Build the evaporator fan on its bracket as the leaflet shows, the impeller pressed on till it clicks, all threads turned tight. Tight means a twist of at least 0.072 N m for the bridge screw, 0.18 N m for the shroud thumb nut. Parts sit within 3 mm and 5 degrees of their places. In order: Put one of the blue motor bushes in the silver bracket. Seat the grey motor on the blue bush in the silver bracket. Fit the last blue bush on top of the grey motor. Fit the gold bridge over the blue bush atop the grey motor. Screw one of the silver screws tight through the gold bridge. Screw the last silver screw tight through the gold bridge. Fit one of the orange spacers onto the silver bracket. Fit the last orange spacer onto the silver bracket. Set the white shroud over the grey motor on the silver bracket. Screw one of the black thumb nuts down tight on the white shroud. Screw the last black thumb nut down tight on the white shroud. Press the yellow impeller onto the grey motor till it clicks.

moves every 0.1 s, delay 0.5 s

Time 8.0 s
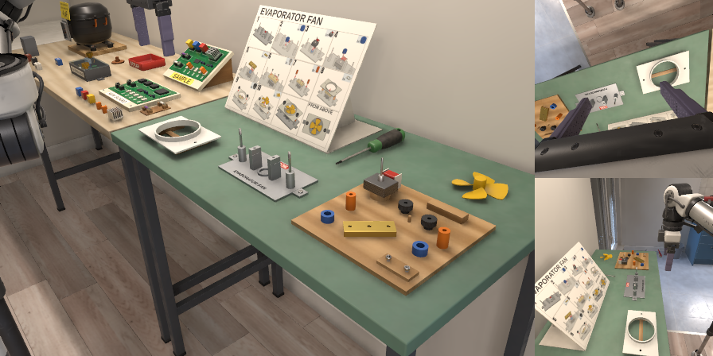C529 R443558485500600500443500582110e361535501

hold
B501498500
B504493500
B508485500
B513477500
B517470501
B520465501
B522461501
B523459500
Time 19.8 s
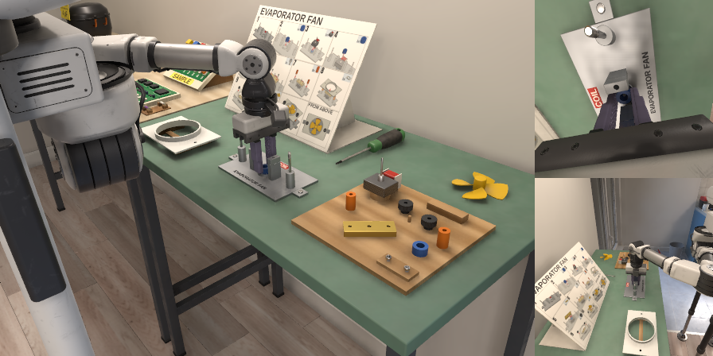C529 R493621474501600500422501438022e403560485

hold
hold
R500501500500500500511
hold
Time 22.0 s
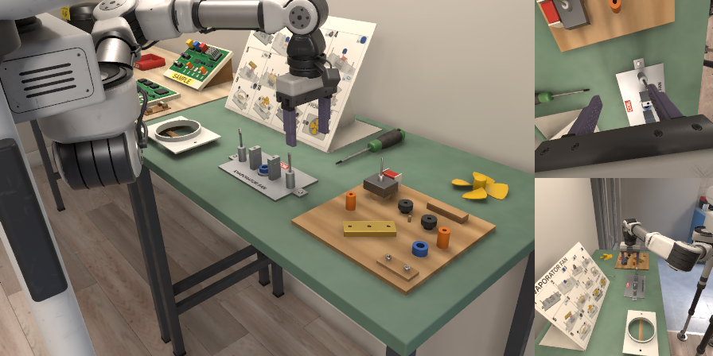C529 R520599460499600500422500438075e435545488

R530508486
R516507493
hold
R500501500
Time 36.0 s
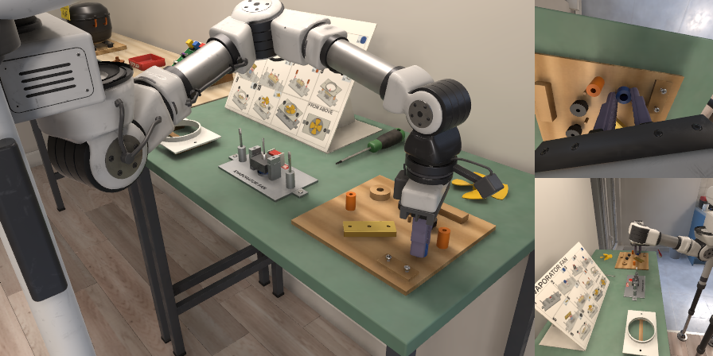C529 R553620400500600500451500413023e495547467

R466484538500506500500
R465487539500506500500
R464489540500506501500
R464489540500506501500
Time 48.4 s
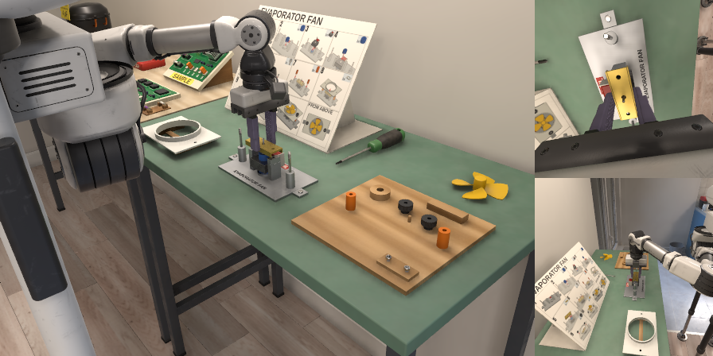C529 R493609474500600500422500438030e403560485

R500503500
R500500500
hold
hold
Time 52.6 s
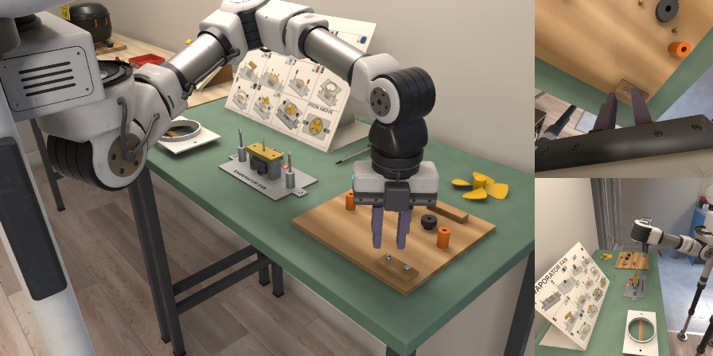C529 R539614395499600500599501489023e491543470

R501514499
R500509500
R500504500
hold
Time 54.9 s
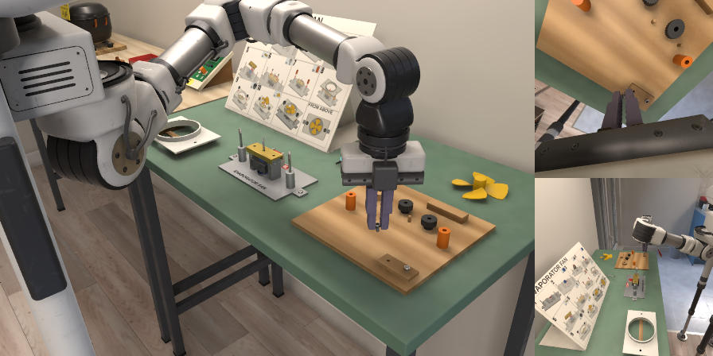C529 R534607404500600500600500498008e478539476

R470493545501488500500e443503506
R470493545501488500500e444506503
R470493545500488501500
R469493545500488501500
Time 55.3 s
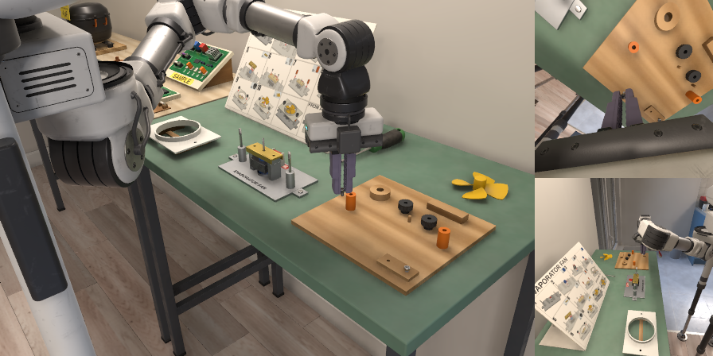C529 R522603423500600499599500515008e455538484

R469493545500488501500
R470493545501488500500
R470493545501488500500e456507489
R470496545500488500500
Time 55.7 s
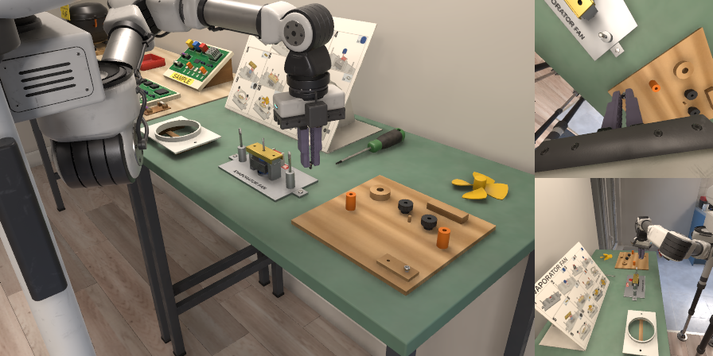C529 R511600442500600500595500532008e432540487

R470501544500488501500
R473510540500489501500
R478518532501491500500
R487523521501494500500
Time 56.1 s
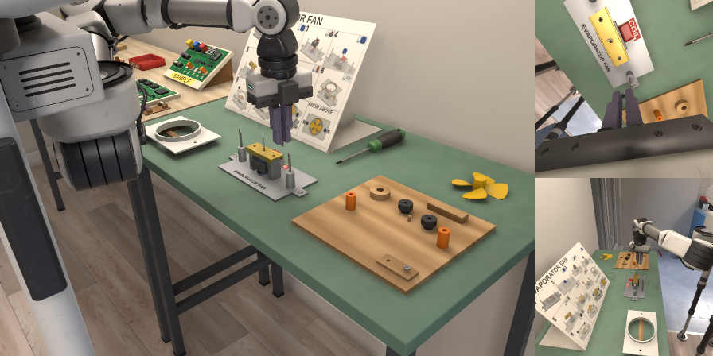C529 R499597461500600500588500547008e412542483

R494522510
R499515503
hold
hold
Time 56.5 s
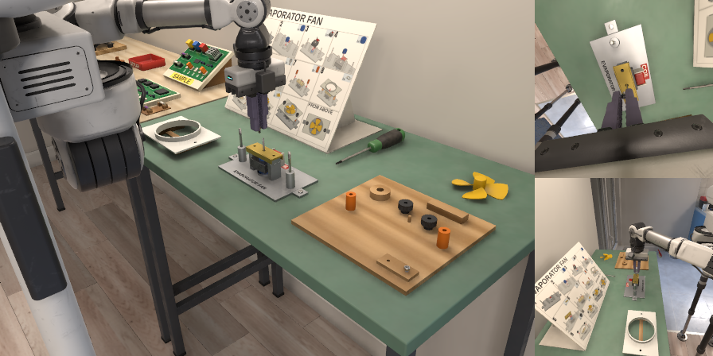C529 R489600478500600499580500560008e399546480

hold
R500500500
R500502500
R500504500
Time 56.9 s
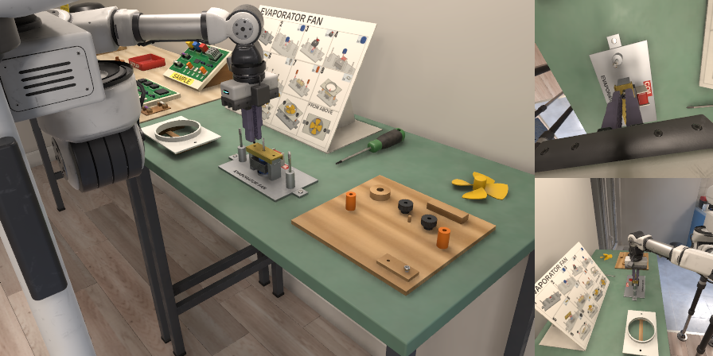C529 R488607480500600500578500562008e397549480

R500505500
R500505500
R500505500
R500505499
R500505500
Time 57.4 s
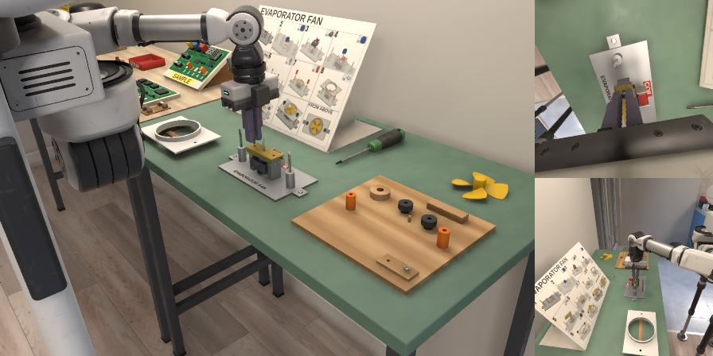C529 R488607480500600500578500562008e397549480

R500504500
R500500500
hold
hold
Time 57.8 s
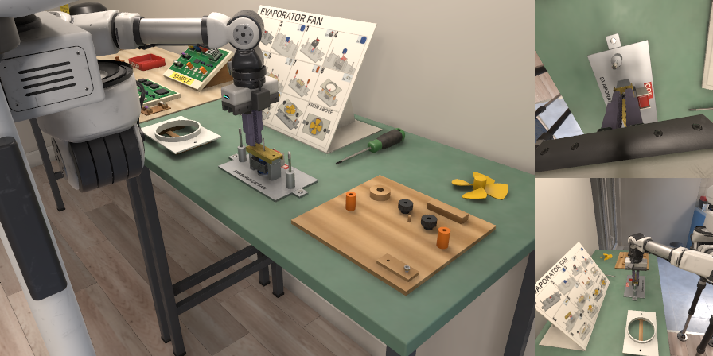C529 R488609480500600500578500562008e397550480

hold
hold
hold
R500500500500521500500
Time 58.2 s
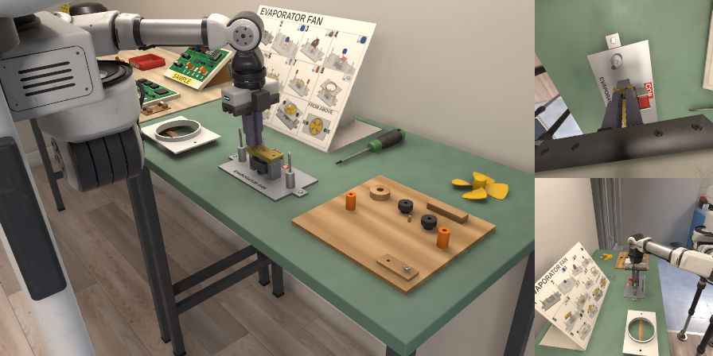C529 R488609480500600500578500562008e397550480

R500500500500543500500
R500500500500554500500
R500500500500555500500e501517504
R500500500500555500500
R500500500500555500500
R500500500500555501500
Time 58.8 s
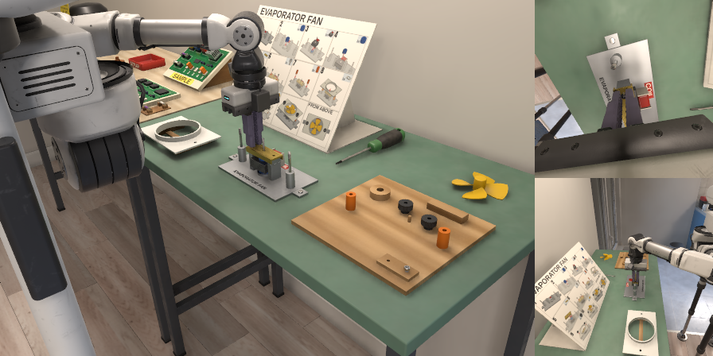C529 R488609480500600500588500547008e397552481

R499500500500555501500
R499500500500555500500e500515502
R499500500500555500500
R499500500500555500500
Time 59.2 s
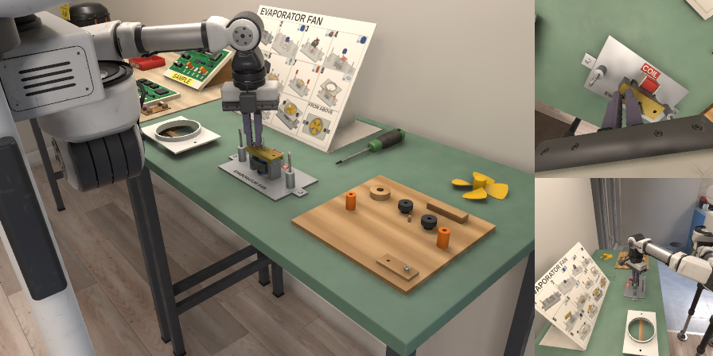C529 R488609480500600500596500472008e397558482

R499500500500555501500e499493499
R499500500500555501500
R499500500500555501500
R499500500500555500500
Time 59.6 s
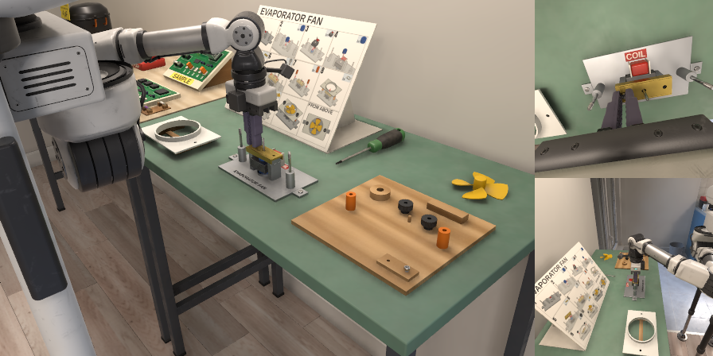C529 R488609480500600500549500413008e398564483

R499500500500555500500e499496499
R499500500500555500500e498491498
R499500500500555501500
R499500500500555501500
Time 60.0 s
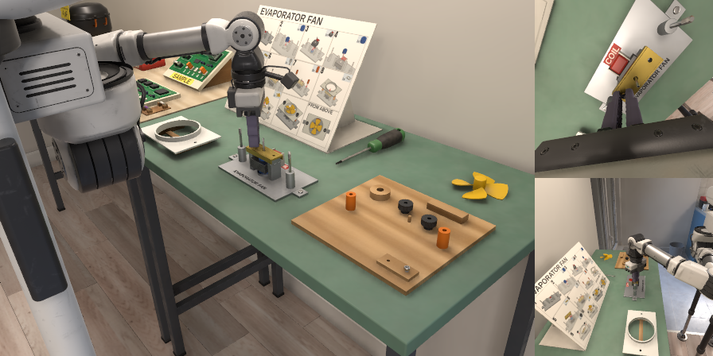C529 R488609480500600500474500404008e398564483

R499500500500555500500e501500500
R499500500500555500500e500493499
R499500500500555500500
R500500500500555500500
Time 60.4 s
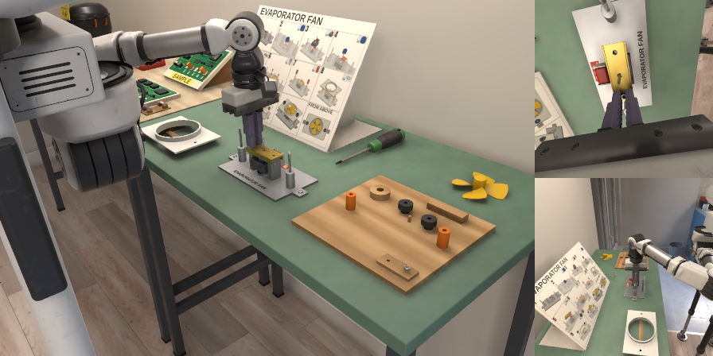C529 R488609480500600500414500449008e398563483

R500500500500555500510
R500500500500555500507e500493499
R500500500501552500500
R500500500501534500500e500494499
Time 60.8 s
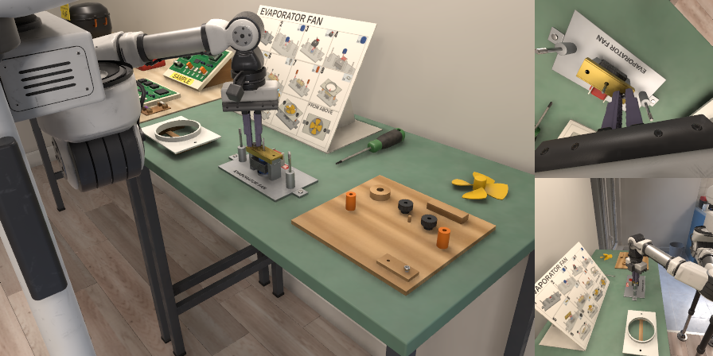C529 R488609480500600500403500524008e398563483

R500500500500514500500
hold
R500500500500496500500
R500500500500476500500
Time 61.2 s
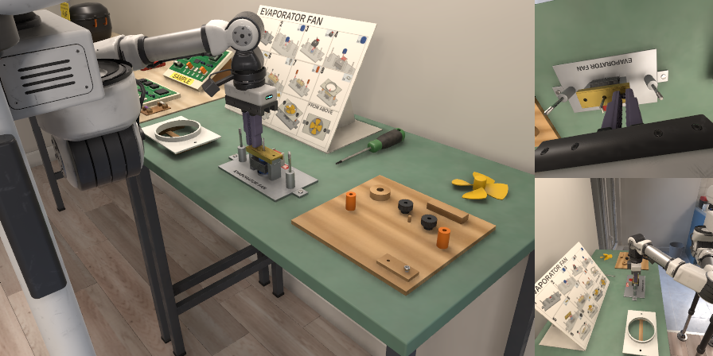C529 R488610480500600500447500585008e398563483

R500500500500455500500
R500500500500444500500
R500500500500442500500
R500500500500441500500
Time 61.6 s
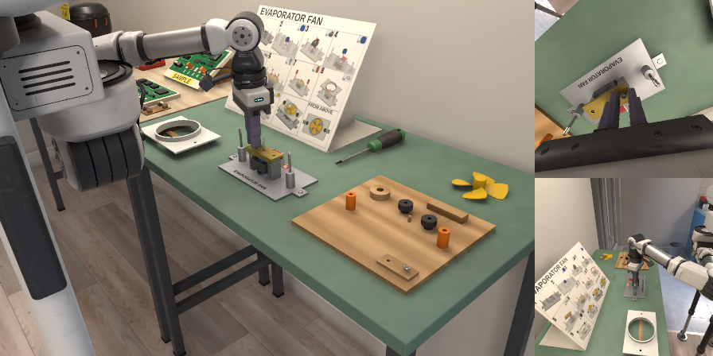C529 R488610480500600500466500594015e398563483

R500499500500440500500
R500499500500441500500
R500500500500441500500
R500500500500441499500e499488496
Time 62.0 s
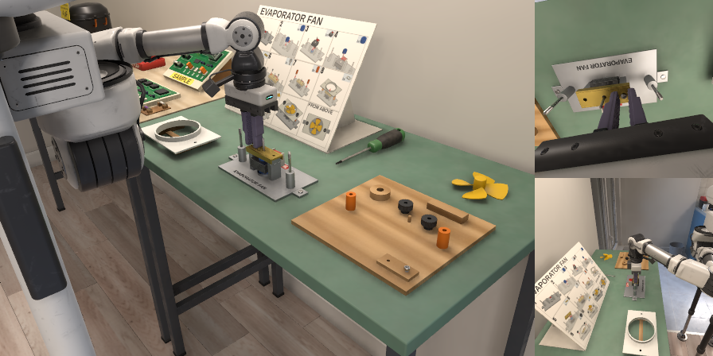C529 R488610480500600500418500558015e398558482

R500500500500441499500
R500499500500441500500
R500499500500441500500
R500500500500441500500
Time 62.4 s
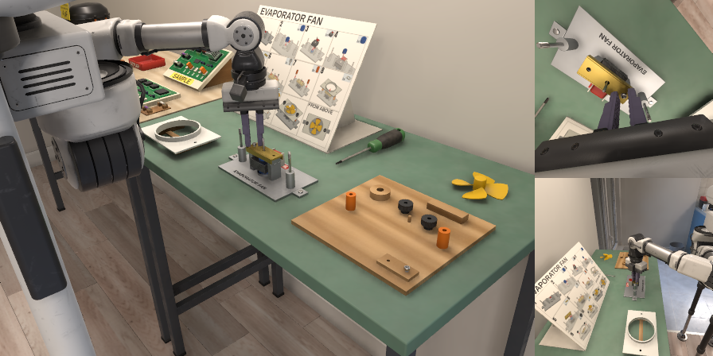C529 R488609480499600500402500478015e398552481

R499500500500441500500
R500500500500440500500e500491497
R500500500500440499500e500505501
R500500501500441500500e499507502
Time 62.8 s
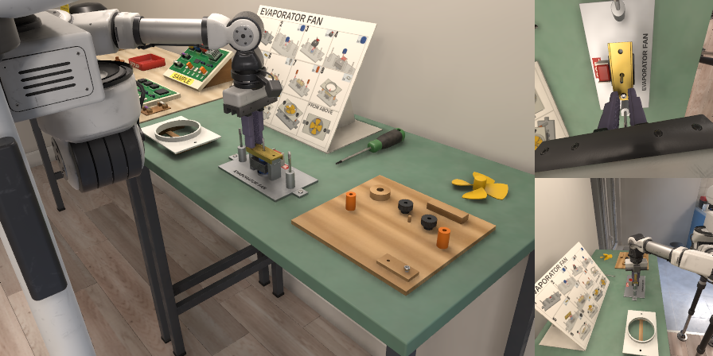C529 R488609480500600500450500413015e398546479

R500500500500441500500
R501500500500441500500e500499500
R500499500501441500500e500500500
R500500500500441500500e500505502
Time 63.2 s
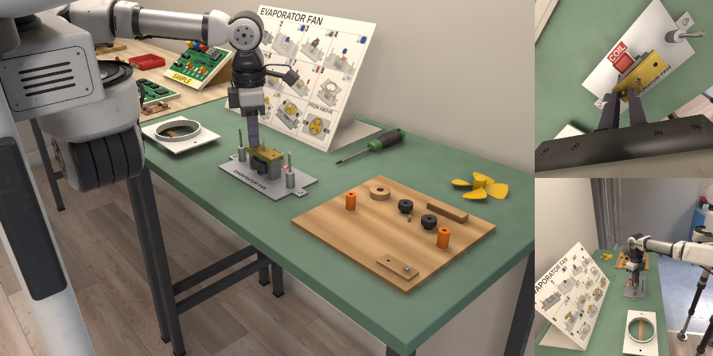C529 R488609480500600500531500405015e398542478

R500500500500441500500e501502501
R500500500500441500500
R500500500500441500485e500500500
R500499500500441500500e500500500
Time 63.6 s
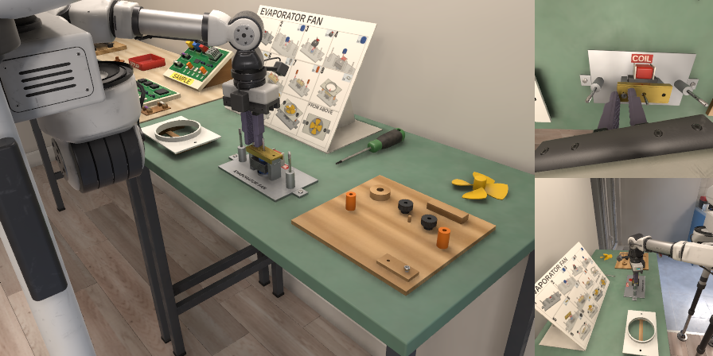C529 R488609480500600500591500459015e398542478

R500500500500445500500
R500500500500464500500
R500500500500485500500
R500500500500497500500
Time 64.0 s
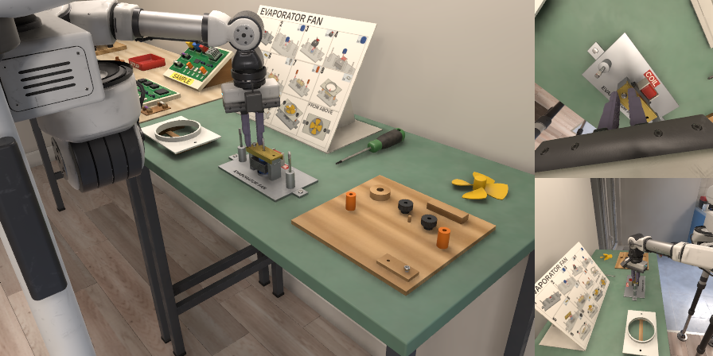C529 R488609480500600500592500540015e398542478

hold
hold
hold
R500500500500523500500
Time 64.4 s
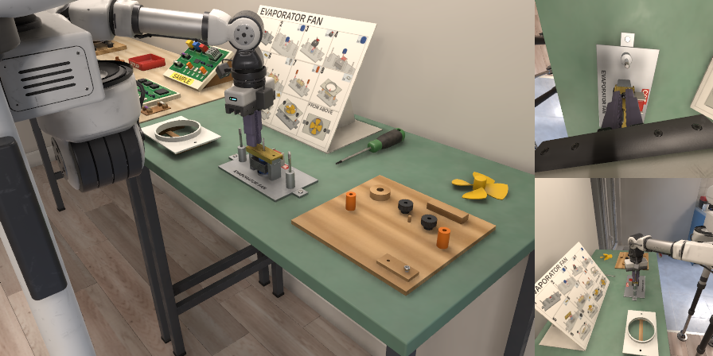C529 R488609480500600500551500586007e398539477

R500500500500546500500
R500500500500558500500e497523507
R500500500500559500500
R500500500500559500500
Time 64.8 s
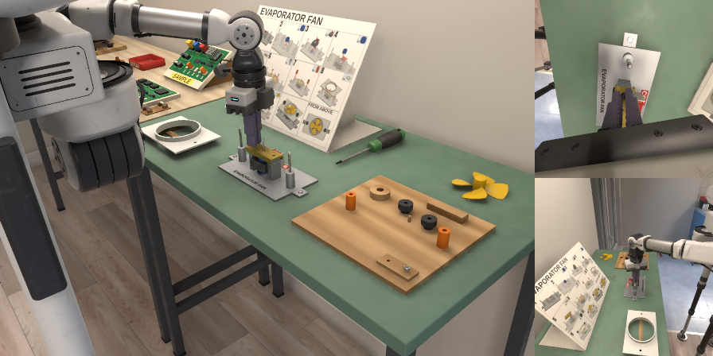C529 R488609480500600500550500586007e398539477

R500500500500559500500
R500500500500559500500
R500500500500559500500
R500500500500559500500e499518504
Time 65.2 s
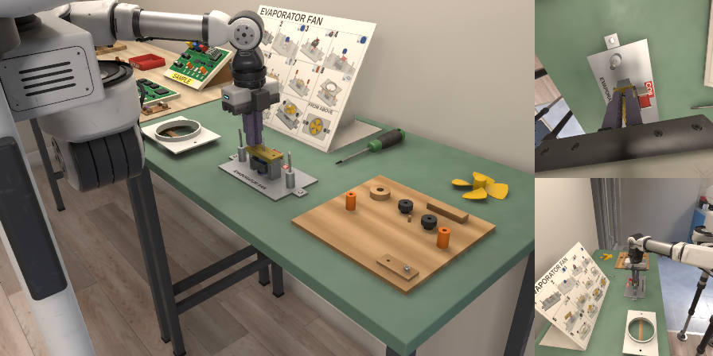C529 R488609480499600500591501542007e398547479

R500500500500559500500
R500500500500559500500
R500500500500559500500
R500500500500559500500e502516503
